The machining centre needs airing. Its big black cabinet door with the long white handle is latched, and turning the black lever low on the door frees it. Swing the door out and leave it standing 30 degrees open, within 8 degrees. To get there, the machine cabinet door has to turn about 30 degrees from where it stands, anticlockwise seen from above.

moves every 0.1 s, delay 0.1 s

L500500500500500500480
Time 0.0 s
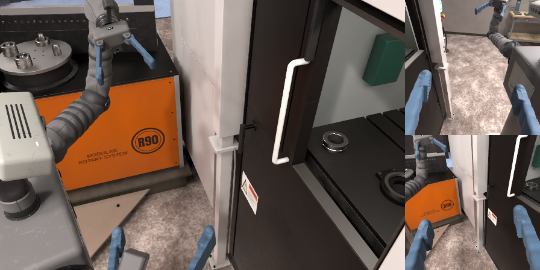C540 R485615333510531594599488493124e496672245 L451616453539531413408512463124e405676512

L505506502501498501500
L513516506502494502461
L524530512504488503500
L533541517505483505460
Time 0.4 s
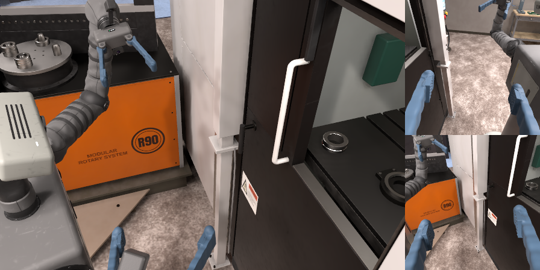C540 R485615333510531594599488493124e496672245 L454619454541533415409512460106e404676512

L539548520506481506473
L541551521506480507469e479518500
L542552521506479507500e482518499
L541552522506479507500e484518498
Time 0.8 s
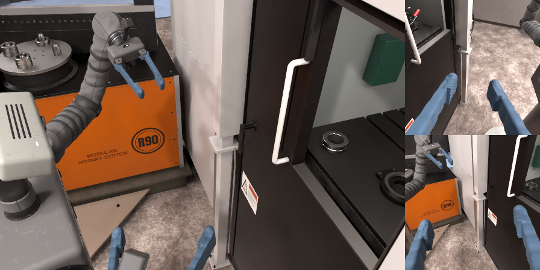C540 R485615333510531594599488493124e496672245 L467634461556541428419509442046e396682513

L541552521505479506500
L541552521504480506500
L541551521503480506500
L541550522502480506500
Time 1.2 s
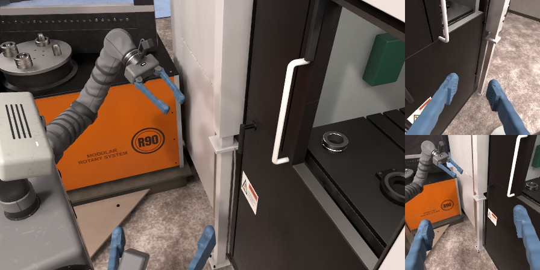C540 R485615333510531594599488493124e496672245 L483654469568550447436506423046e391690512

L541550521502480505500e500519494
L541551521501480504500e504521492
L542551521501480504500e506523491
L542550520500481503500e509522491
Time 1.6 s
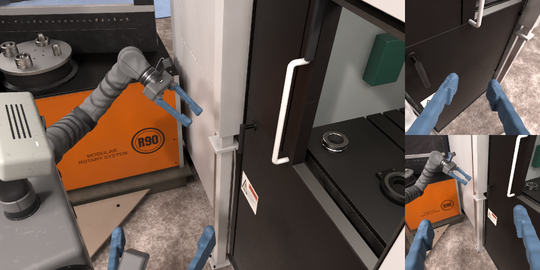C540 R485615333510531594599488493124e496672245 L497672476576555464455504411046e391697509

L542550520500481503500e511522489
L542550520500481502500e513524488
L542550520500482502500e515524486
L542550520499482501500e517525485
